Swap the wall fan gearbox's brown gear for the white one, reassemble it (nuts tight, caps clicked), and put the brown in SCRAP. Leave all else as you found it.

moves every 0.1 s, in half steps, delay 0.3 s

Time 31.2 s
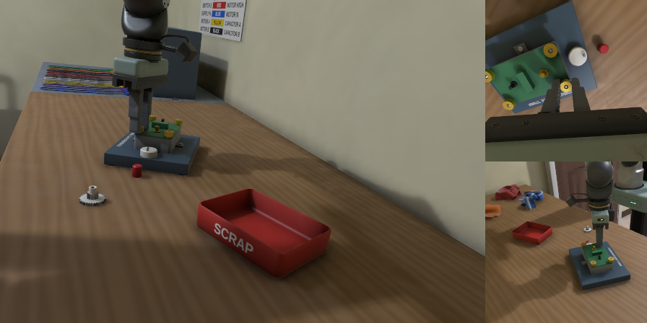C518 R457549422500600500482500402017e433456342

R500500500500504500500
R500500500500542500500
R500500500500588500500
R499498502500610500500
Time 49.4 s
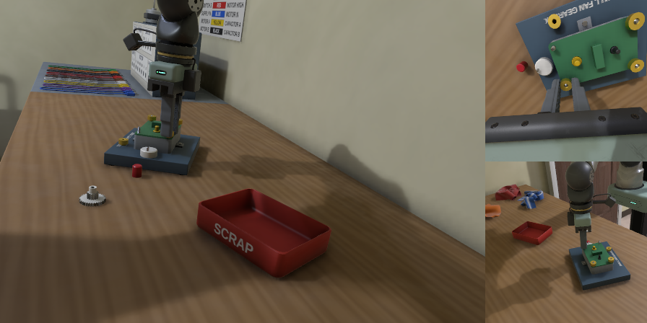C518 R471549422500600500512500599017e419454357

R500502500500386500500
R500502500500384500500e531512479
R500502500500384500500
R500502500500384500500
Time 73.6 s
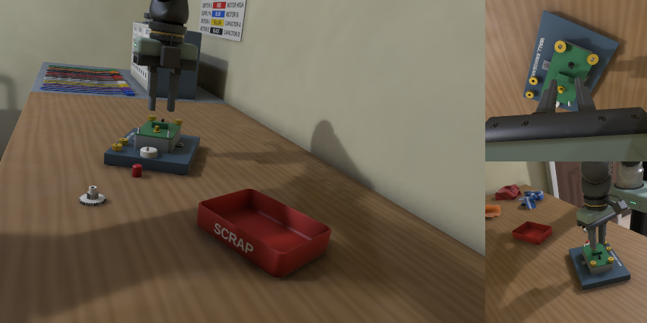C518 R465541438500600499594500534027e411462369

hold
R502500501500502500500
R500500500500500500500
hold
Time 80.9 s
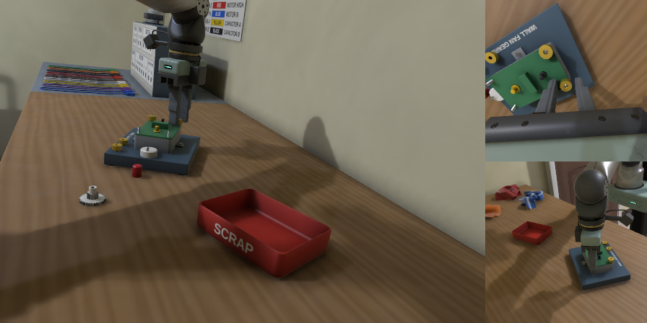C518 R471549448500600500549500587027e418482375

R499500502500594500500
R500502500500550500500
hold
R500500500
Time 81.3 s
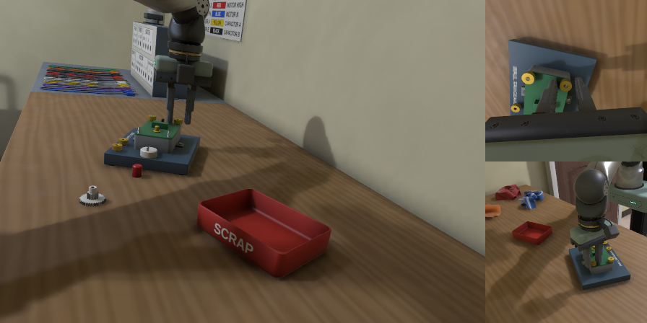C518 R471549448500600500598500518027e416483376

hold
R500500500500500500473
hold
hold
hold
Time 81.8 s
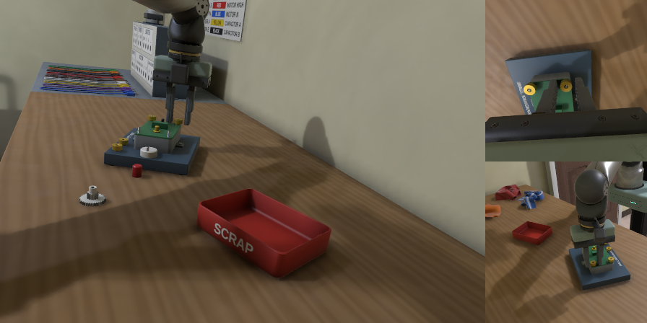C518 R471549448500600500600500496027e416483376

R500500500500480500500
R500500500500434500500
R500500500500398500500
R500500500500388500500
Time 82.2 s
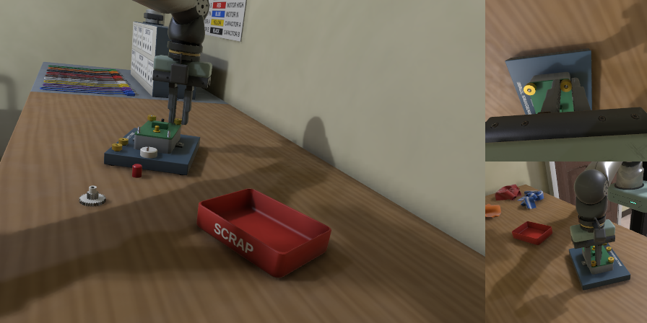C518 R471549448500600500600500496017e416483376

R500500500500386500500
R500500500500384500500
R500500500500384500500
R500500500500384500500
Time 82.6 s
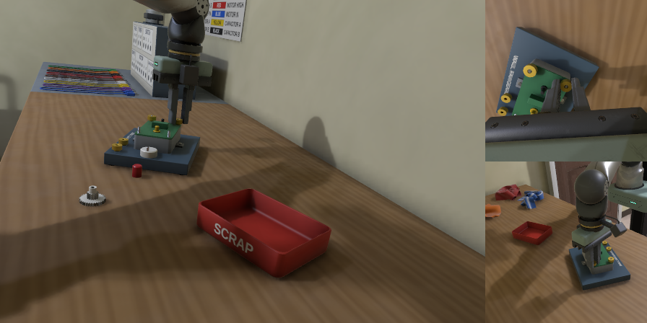C518 R471549448500600500587500550017e417483376

R500500500500384500500
R500500500500386500500
R500500500500386500500
R502500501500384500500
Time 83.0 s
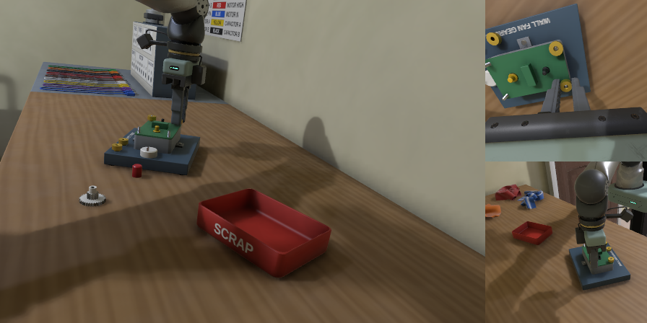C518 R471549448500600500515500599017e418482374

R500500500500384500500
R500500500500384500500
R500500500500384500500
R500500500500386500500
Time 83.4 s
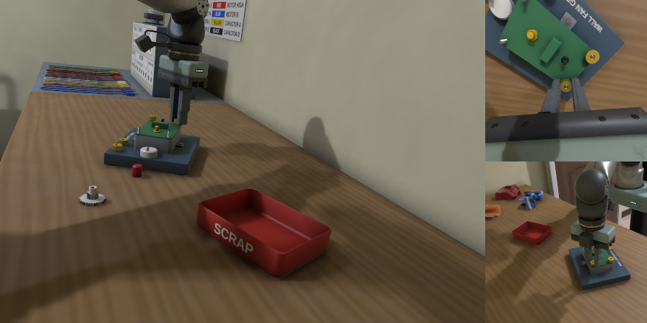C518 R471549448500600500425500566017e420482373

R500500500500386500500
R500500500500384500500
R500500500500384500500
R500500500500384500500
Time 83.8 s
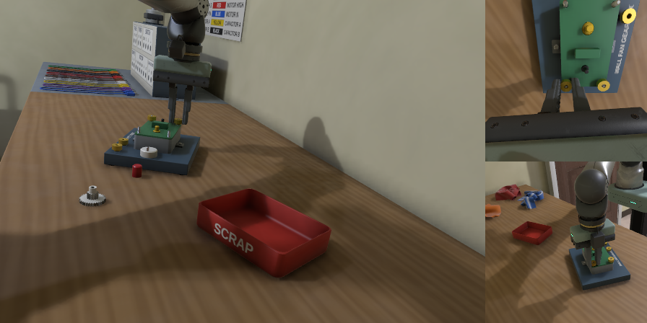C518 R471549448500600500402500482017e421482372

R500500500500384500500
R500500500500384500500
R500500500500404500511
R500502500500450500500
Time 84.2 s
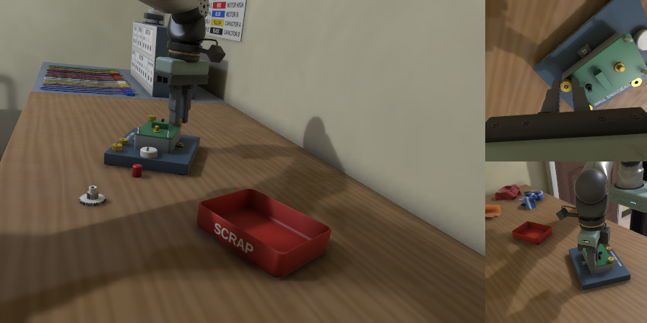C518 R471549448500600500453500412017e423482371

R500502500500486500500
hold
R500500500500518500500
R500500500500564500500
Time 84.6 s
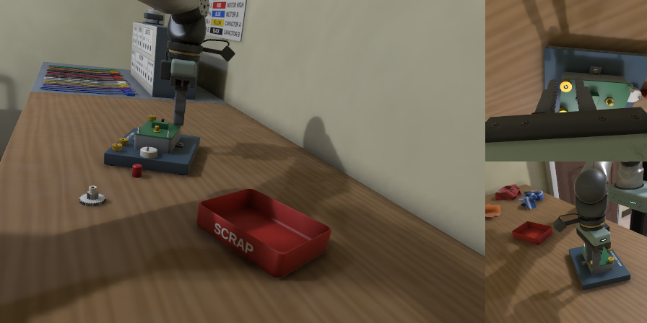C518 R471549448500600500517500402028e424483370

R499498502500602500500
R500498500500614500500
R500500500500616500500
R500500500500616500500
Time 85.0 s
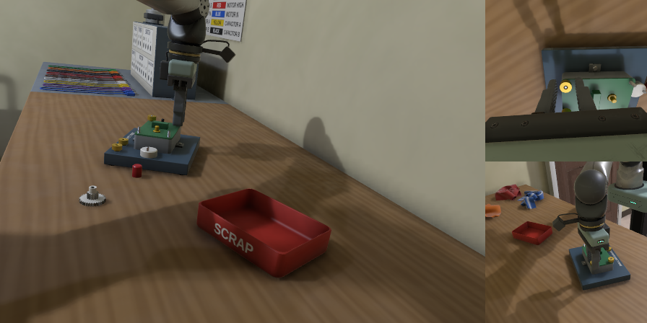C518 R471549448500600500496500400028e424483371

R498502499500616500500
R500500500500616500500
R500498500500616500500
R500500500500616500500
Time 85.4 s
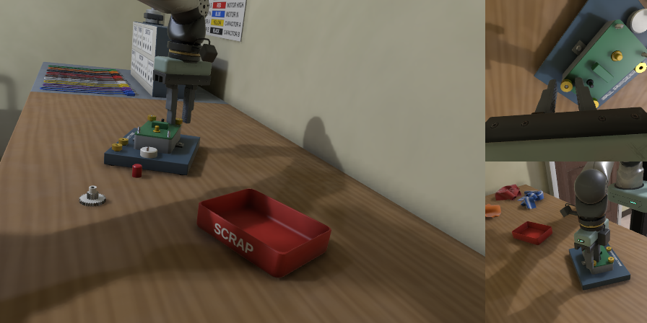C518 R471549448500600500419500441028e422483372

R500500500500614500500
R500500500500614500500
R500500500500616500500
R500500500500616500500
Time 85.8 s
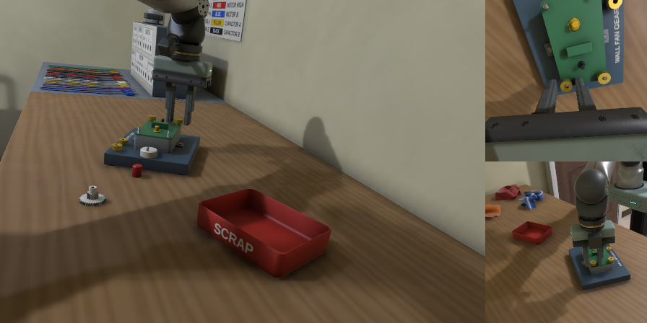C518 R471549448501600500404501526028e420482373

R500502500500616500500
R500500500500614500500
R500500500502614501500
R500500500500616500500
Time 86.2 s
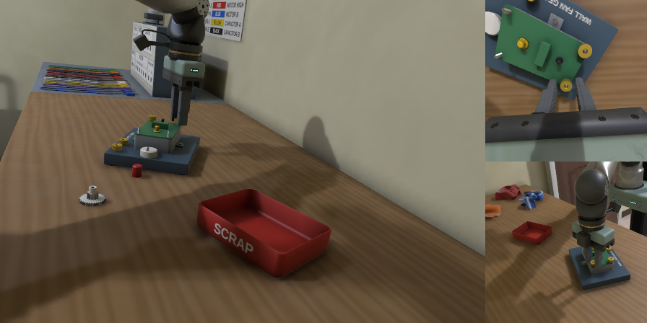C518 R471549448500600499460501592028e419483374

R500498500500616500500
R499502502500616500500
R500500500500616500500
R500500500500614500500
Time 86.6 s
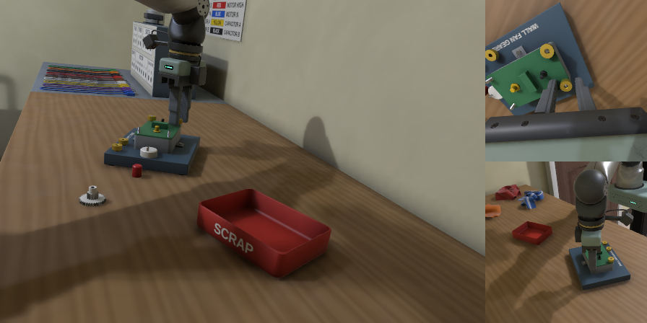C518 R471549447500600500547500588028e418483375

R500500500501596498500
R500500500501552498500
R500500500500514500500
hold
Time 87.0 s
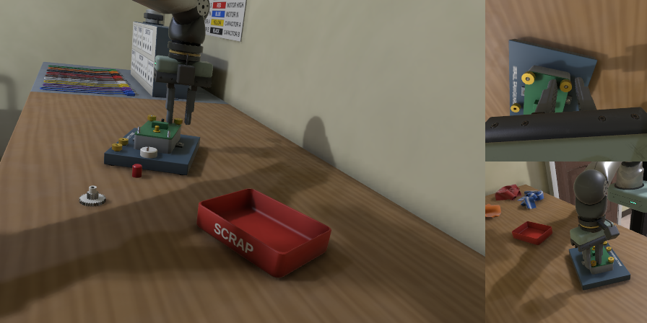C518 R471549448499600500598501519028e416483376

hold
R500500500500500500473
hold
hold
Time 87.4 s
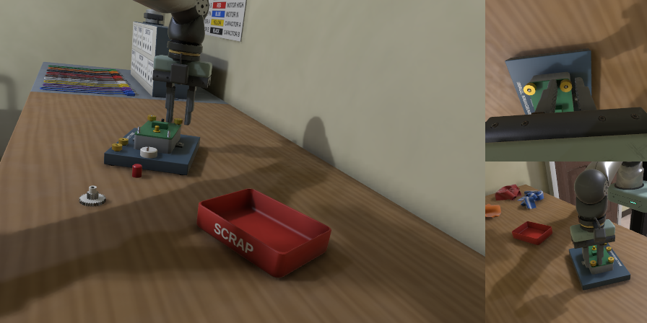C518 R471549448500600500600500496028e416483376

hold
R500500500500480500500
R500500500500436500500
R500500500500400500500
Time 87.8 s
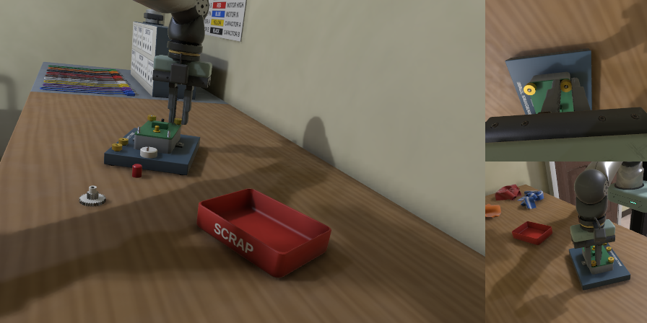C518 R471549448500600500600500496016e416483376

R500500500500386500500
R500500500500384500500
R500500500500384500500
R500500500500384500500
